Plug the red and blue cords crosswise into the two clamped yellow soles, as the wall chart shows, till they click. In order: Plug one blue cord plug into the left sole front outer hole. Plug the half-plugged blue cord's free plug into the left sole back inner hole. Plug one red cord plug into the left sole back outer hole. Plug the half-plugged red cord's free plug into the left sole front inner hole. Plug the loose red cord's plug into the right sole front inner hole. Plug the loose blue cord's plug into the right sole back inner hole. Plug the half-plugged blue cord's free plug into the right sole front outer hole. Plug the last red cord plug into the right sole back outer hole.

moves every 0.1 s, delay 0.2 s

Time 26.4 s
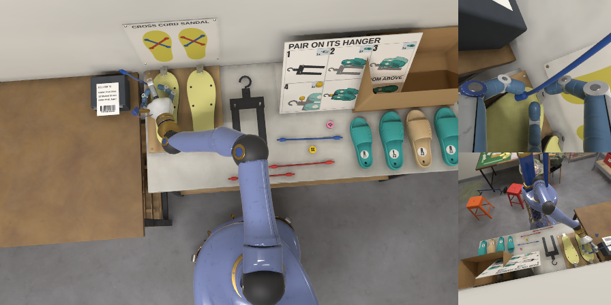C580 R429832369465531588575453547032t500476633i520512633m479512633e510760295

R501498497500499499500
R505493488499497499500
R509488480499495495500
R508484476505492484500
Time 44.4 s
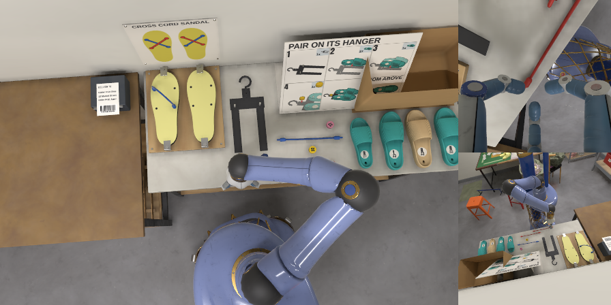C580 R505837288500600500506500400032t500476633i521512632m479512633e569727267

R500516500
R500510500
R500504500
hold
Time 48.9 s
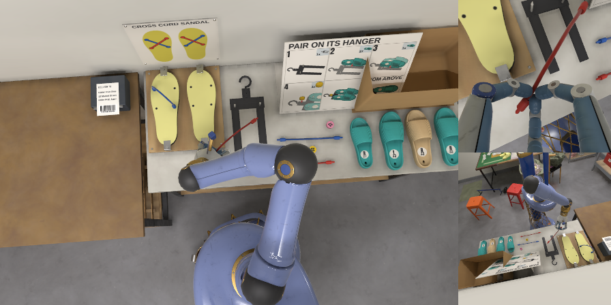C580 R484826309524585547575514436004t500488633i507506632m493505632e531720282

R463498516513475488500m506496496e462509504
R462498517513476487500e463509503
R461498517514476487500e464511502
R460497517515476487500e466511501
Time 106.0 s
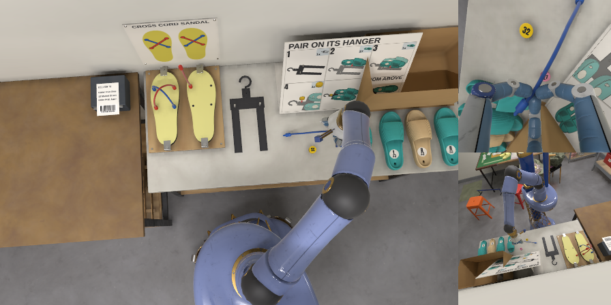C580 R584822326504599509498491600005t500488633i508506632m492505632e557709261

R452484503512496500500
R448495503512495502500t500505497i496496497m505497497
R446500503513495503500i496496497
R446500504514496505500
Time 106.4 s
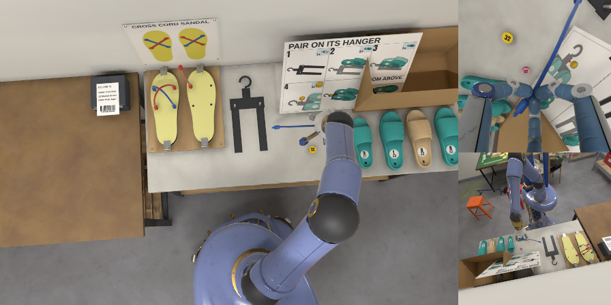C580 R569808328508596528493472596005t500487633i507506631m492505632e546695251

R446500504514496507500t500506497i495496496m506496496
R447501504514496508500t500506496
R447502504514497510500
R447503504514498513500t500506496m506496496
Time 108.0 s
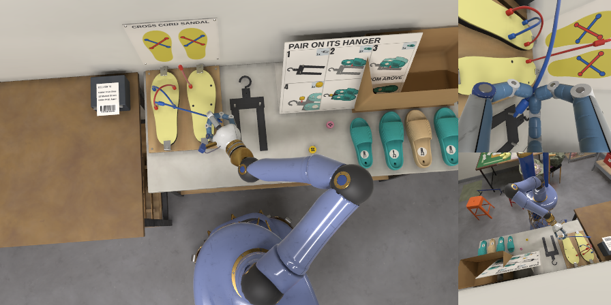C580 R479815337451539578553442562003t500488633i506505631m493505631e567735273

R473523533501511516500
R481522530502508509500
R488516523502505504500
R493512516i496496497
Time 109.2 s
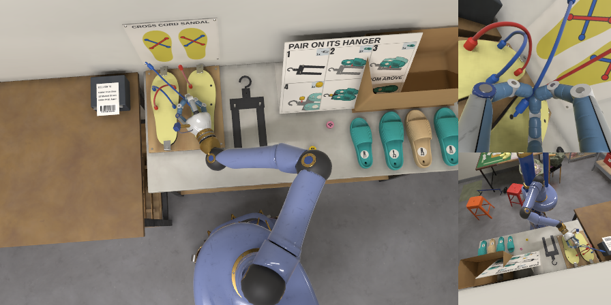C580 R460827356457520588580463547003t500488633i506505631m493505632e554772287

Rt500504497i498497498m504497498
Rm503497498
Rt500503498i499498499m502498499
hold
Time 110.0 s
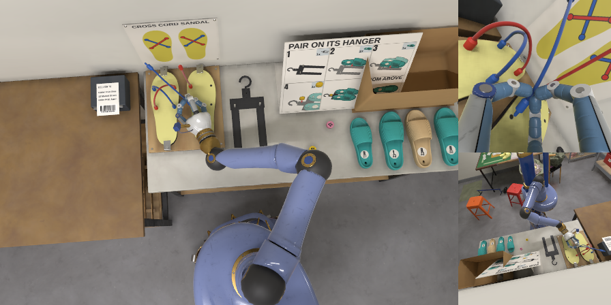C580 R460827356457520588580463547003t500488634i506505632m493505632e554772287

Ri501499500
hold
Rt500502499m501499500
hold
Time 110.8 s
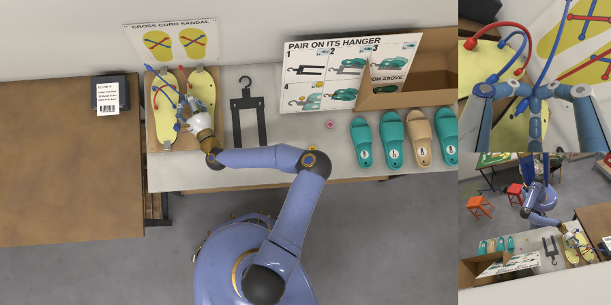C580 R460827356457520588580463547004t500487634i507505632m493506633e554772287

R501508503
R502506503t500502498
R502504502
R502504502i501499500
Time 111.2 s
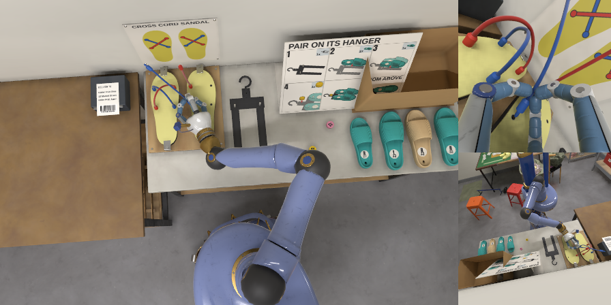C580 R460830357457520588580463547004t500487634i507505632m493505632e554773287

R501504501t500503498i500499500
R501503501t500504498
Ri499498499m502498499
hold
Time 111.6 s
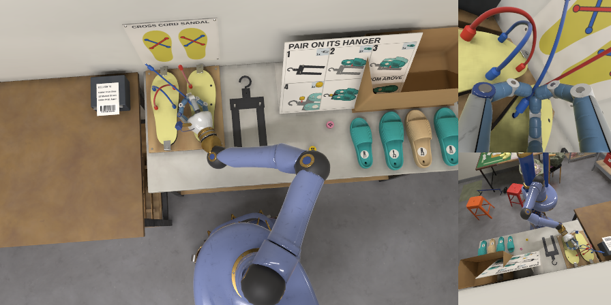C580 R461831358457520588580463547004t500487634i507505632m493505632e554774287

hold
Rt500503498i500498500m501498499
hold
Ri500499500
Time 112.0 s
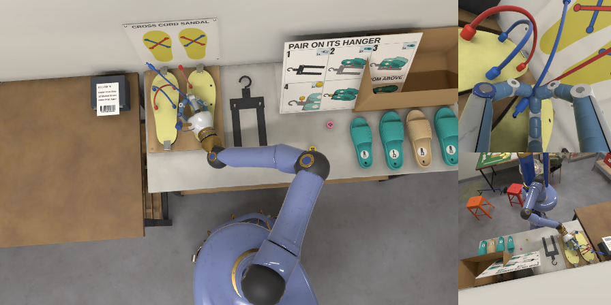C580 R461832358457520588580463547004t500487634i507505632m493505633e554775287

hold
Rm500499499
hold
hold
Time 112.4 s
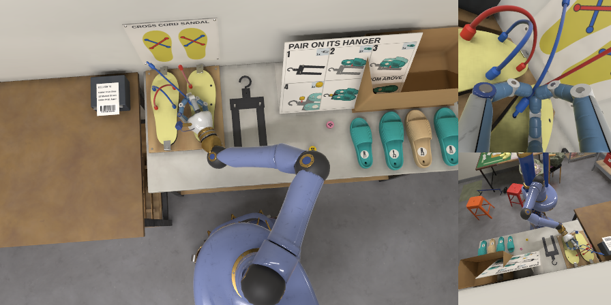C580 R461832358457520588580463547004t500487634i507505632m493505633e554775287

hold
hold
hold
R502500498500500499500
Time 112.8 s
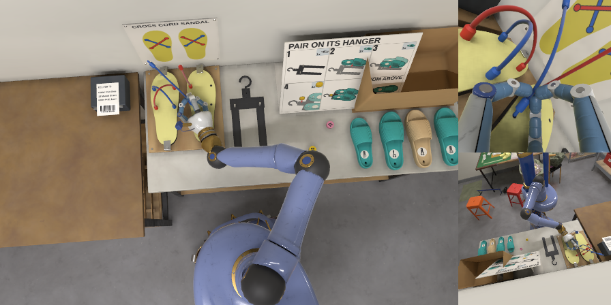C580 R461832358457520588580463547004t500487634i507506632m493506633e554775287

R504500495501499498500
R505500494501499497500
R505500493500499497500
R505500493500499497500i500498499
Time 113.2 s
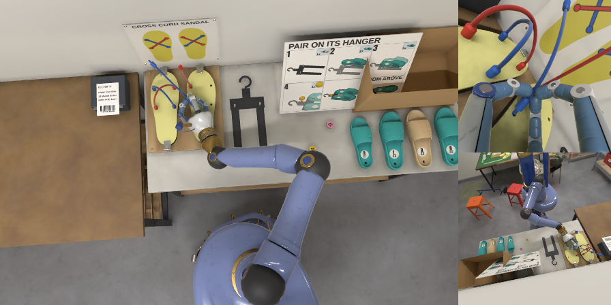C580 R461831357457520588580462547005t500487634i507506632m493506633e554774287

R505499494501499496500t500502499
R504499494m500499500
R504500495500500497500
R503502496500500498500
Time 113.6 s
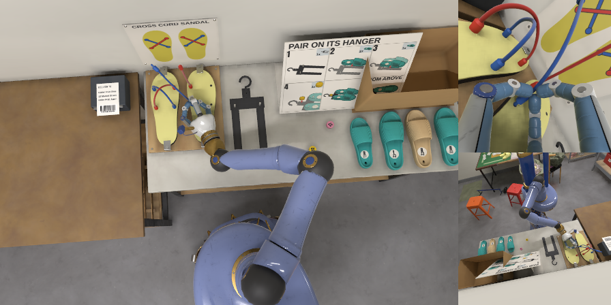C580 R463831354457521588577457548005t500488634i509506633m493504632e556771286

R501504499
R500505500498499497500
R500506500496499495500
R501507500496499494500e497491502
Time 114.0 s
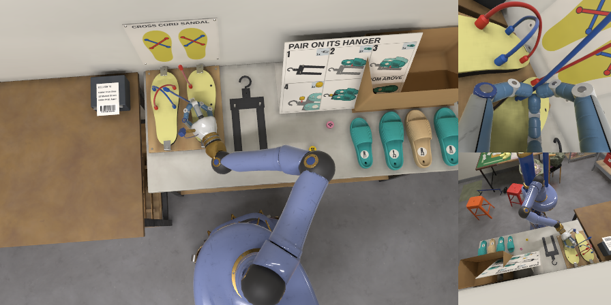C580 R464832353458522588576456548005t500488634i509506633m493504632e556770286

R501508500496499494500t500501499e496493502
R500509501i498498499m499501501
R499508502498500498500
R498506502i497497498m498501501
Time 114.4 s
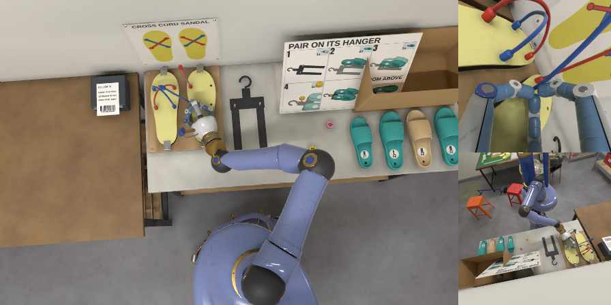C580 R465833353458529586572453551004t500491631i511507634m493504632e555767287

R498504503t500498503i497496498
R497503503t500497504i497495497
R497501503i496495497
R497498503t500496505i496494497
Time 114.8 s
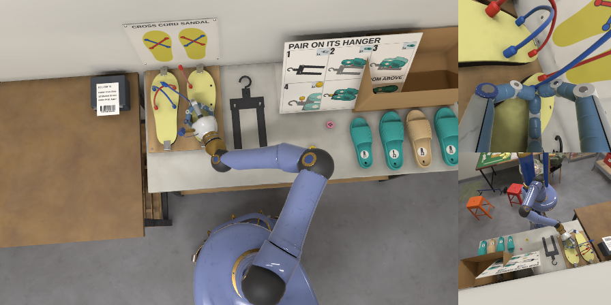C580 R465835353459531586572453552005t500492630i510508634m492505632e554767287

R498494503t500495505i496494496
R498494502i496494496
Rt500495505
Rt500495505i500501500
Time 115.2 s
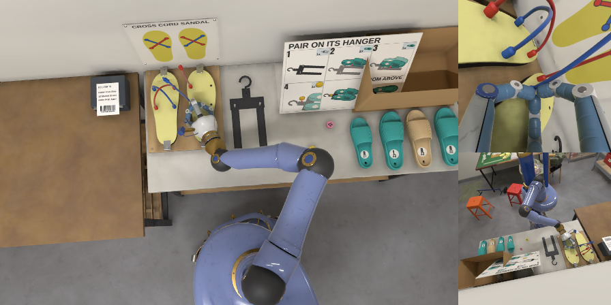C580 R465834353459531586571453552003t500492631i508505633m491505633e554765287

R498500502i501502501
hold
Ri501501501
hold
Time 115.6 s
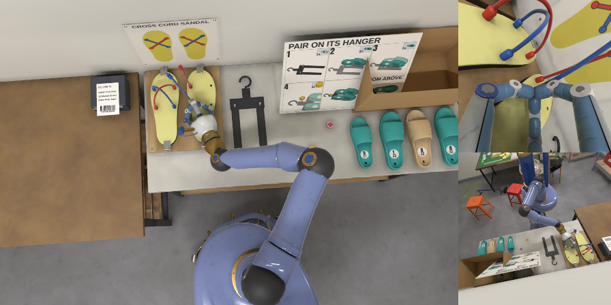C580 R464833353459531585571453552003t500491632i507504632m491505633e554764287

hold
Rt500495504
hold
Rt500494504
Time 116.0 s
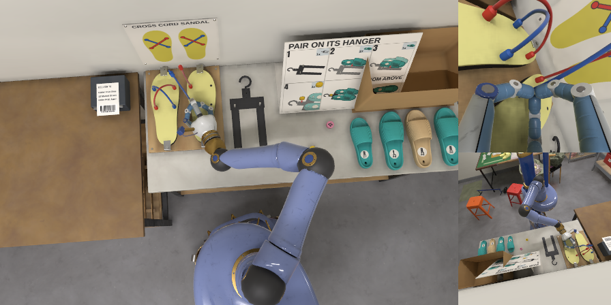C580 R464833353459531585571453552003t500491632i508505632m491505633e554764287

hold
Ri501501500
Rt500488504i506504500m495503500
R498499502t500480504i511506501m490506500
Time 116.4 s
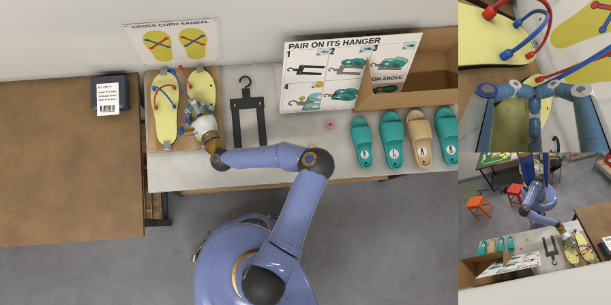C580 R464833353459531586571453552004t500490632i508505632m491505633e554764287

Rt500476504i512506501m489506500
R499498502t500490499i511506501
Rt500502497i508505501
Rt500507497i506504501
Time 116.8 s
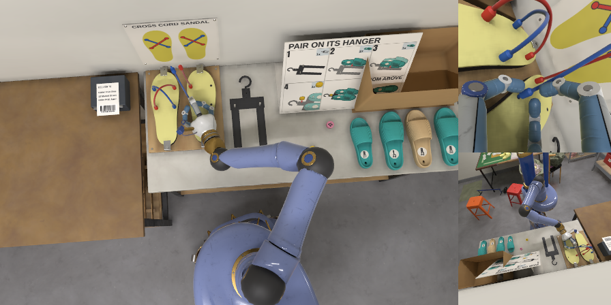C580 R464833354459531585571453552031t500469636i517510632m482510633e554764287

Rt500506498i504502501
hold
hold
hold
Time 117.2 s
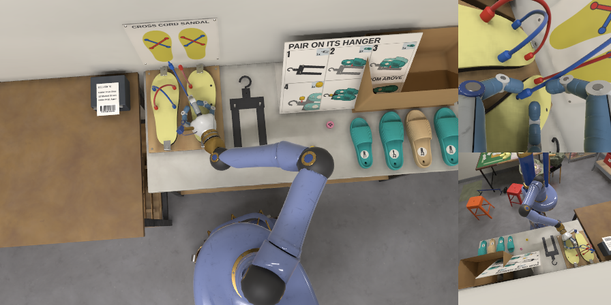C580 R464833354459531586571453552034t500475633i522513632m480512633e554764287

Ri501500501
hold
Ri500500501
hold
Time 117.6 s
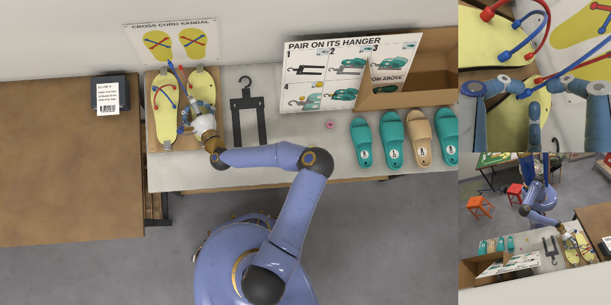C580 R464833354459531586571453552033t500476633i523513632m479512633e554764287

Ri499500500
hold
hold
Ri499499500
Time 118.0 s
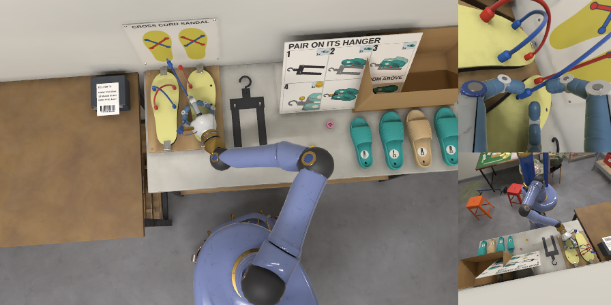C580 R464833354459531586571453552033t500476633i522513633m479512633e554764287

hold
hold
Ri499499500
hold
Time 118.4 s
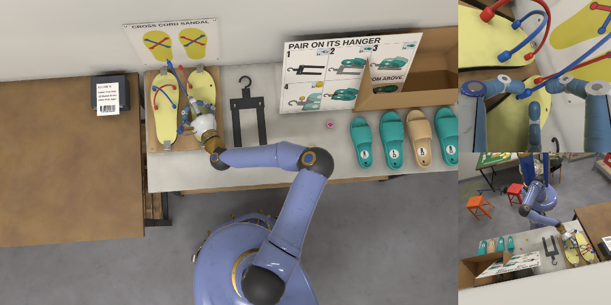C580 R464832354459531586571453552032t500476633i522512633m479512633e554764287

hold
Ri498499500
hold
hold
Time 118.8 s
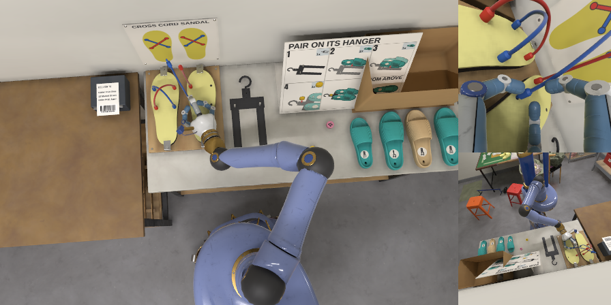C580 R464832354459531586571453552032t500476633i521512633m479512633e554764287

hold
hold
Ri499500499
hold
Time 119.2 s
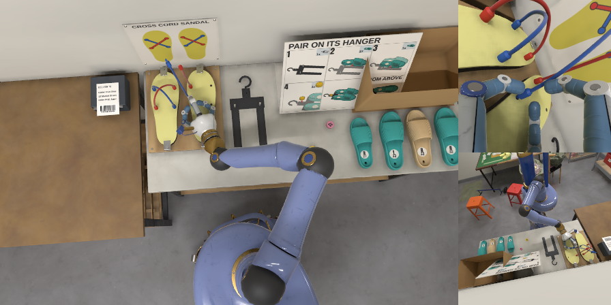C580 R464832354459531586571453552031t500476633i521512633m479512633e554764287

hold
R500499501499500499500
R500496504497500498500
R499496506496500498500
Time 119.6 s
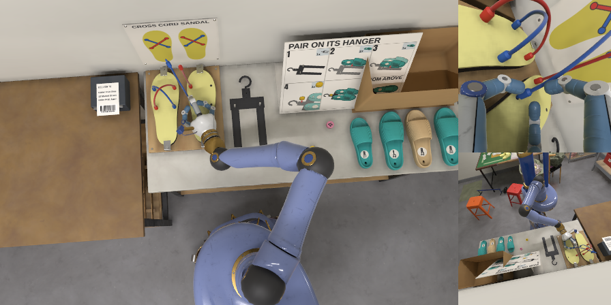C580 R464833354459531586571453552031t500476633i520512632m479512633e554764287

R498497509496500498500
R498499507i502501501
R499499503498500499500
R500499501i503501502
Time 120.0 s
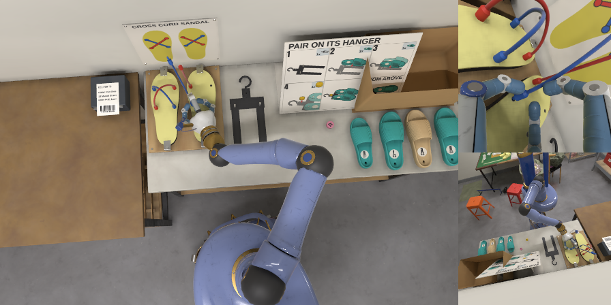C580 R464831356460537584570454554030t500476633i518511631m479512633e552759288

Ri503502502
hold
Ri503501501
hold
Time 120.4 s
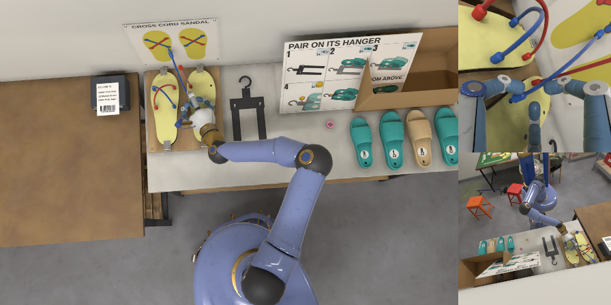C580 R463831357460538583570454555031t500476633i520512632m479512633e551758288

hold
Rt500505500i496498500m505498500
hold
Ri495498500m505497500
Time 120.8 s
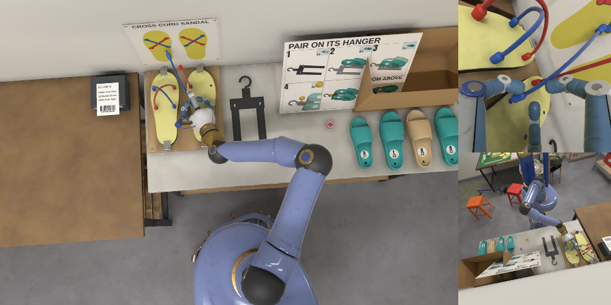C580 R463831357460538583570454555032t500476633i522512633m479512633e551758288

Rt500503500i495497500m504497500
Rt500503500i495497500m504497500
Rt500503500i495497500m505497500
Rt500504500i495497499m505497500
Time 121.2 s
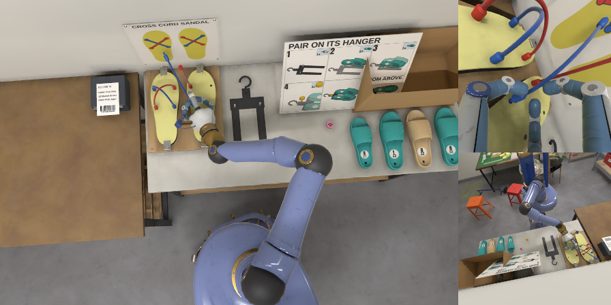C580 R463831357460538583570454555022t500481633i517510633m485509633e551758288

Rt500504500i495497499
Rt500505500i495496499
Rt500505499i496497499
Rt500503498i497497498m504498498
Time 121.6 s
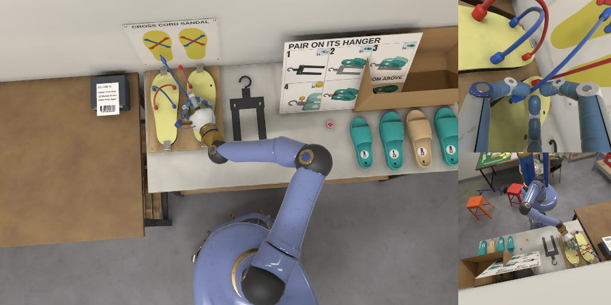C580 R463831357460538583570454555012t500485633i513508633m490506633e551758288

Rt500505496i493495495m507496496
Rt500506495i491494493m508495494
hold
Rt500506496m505497497
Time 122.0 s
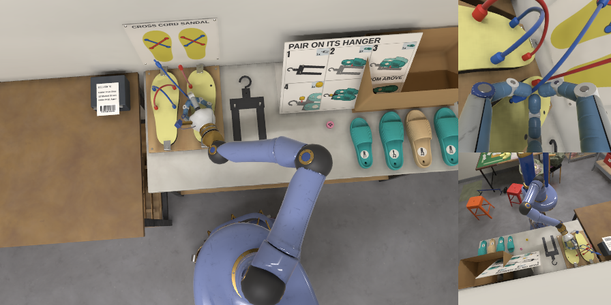C580 R463831357460538583570454555007t500487633i511507633m494504631e551758288

Ri495496496
hold
Ri496496497
Rt500507496
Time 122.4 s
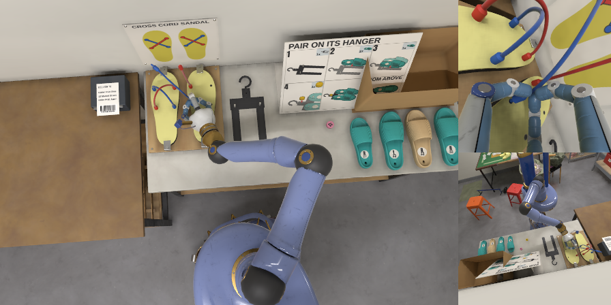C580 R463831357460538583570454555002t500487633i507506631m495503630e551758288

hold
hold
hold
Rt500506496i497496497
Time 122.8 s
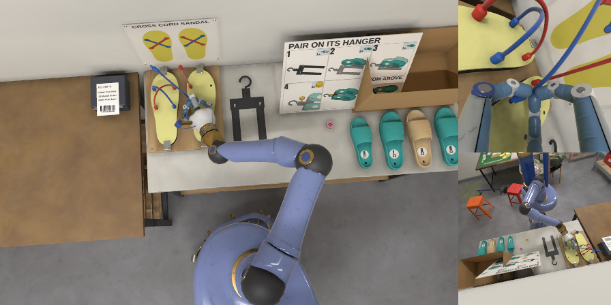C580 R463831357460538583570454555002t500487633i506506631m495503631e551758288

R500500499t500505497i497497498m504498498
R501499496i498497498
R502499494m503498498
R502499493t500505497i499497498m503498498
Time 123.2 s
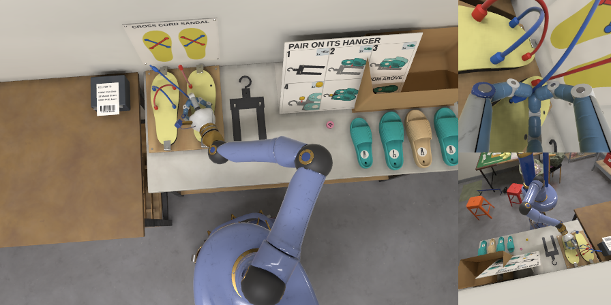C580 R463831357460538583570454555002t500487633i506506631m495503631e551758288

R501500493t500504498i499498499m502499499
R500502496i500498500m501499500
R500504498t500503498
R500505500i500498500
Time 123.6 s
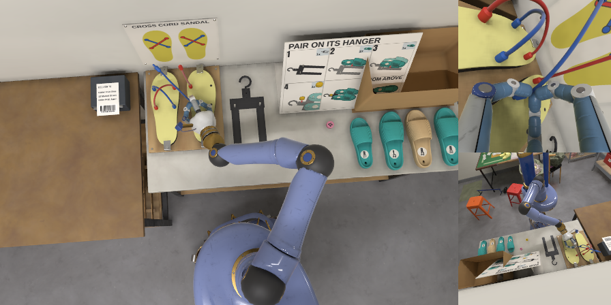C580 R464831354460538583570454555002t500488633i507506631m495503631e552758288

R500506500m501500500
R500506500t500501499
R500506500t500500501i500499500m496502501
R500507501m496502501
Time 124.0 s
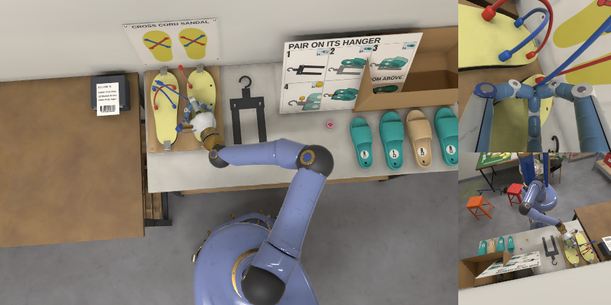C580 R464833353460538583570454555001t500490631i509506633m495503632e552759288

R499508502t500499502
R499509502t500498503i497497498
R498508502
R498506503t500497504i495495497m498500501
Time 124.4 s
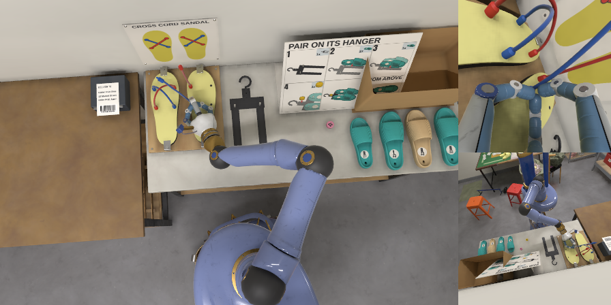C580 R464834353460538583570454555004t500492630i512508634m493505632e552760288

Rt500496505i495495497
R498502503t500495505i496495497
R497500503e500504500
R498495502t500494505i495495496m501500500e502499499
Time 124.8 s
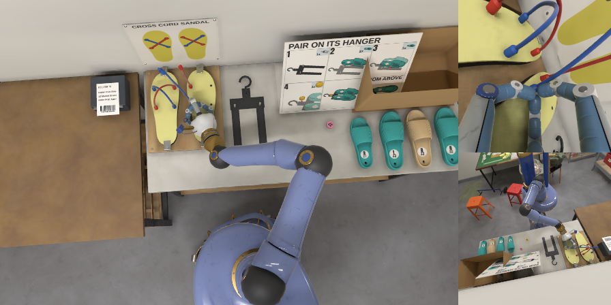C580 R464836354460538583570454555004t500493631i510507634m491505633e552762288

R498492502t500494506e499495500
Rt500494505i497498497
Ri501501501
Ri502502501
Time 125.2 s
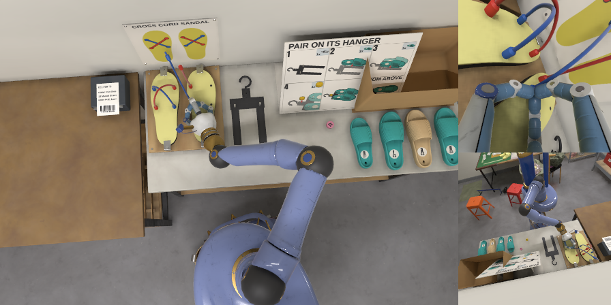C580 R464834354460538583570454555003t500490633i507503631m491505633e553761288

hold
hold
Ri501501501
Rt500497503
